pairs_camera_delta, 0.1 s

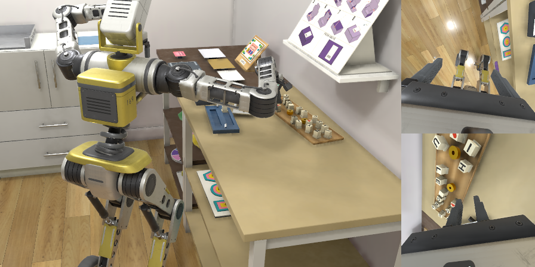R 307 -119 1862, 30 64 70, -49 74 -46, 26. L -278 -309 1942, -1 90 44, 93 17 -32, 110. Base. Camera 792, 1 -90 -44

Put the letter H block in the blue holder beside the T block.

R: position x=+15 y=+3 z=-4 rotation rx=+2.8 ry=+6.3 rz=+6.6 | L: position x=+0 y=+0 z=+0 | base forward=+0 left=+0 turn_left=+0.0
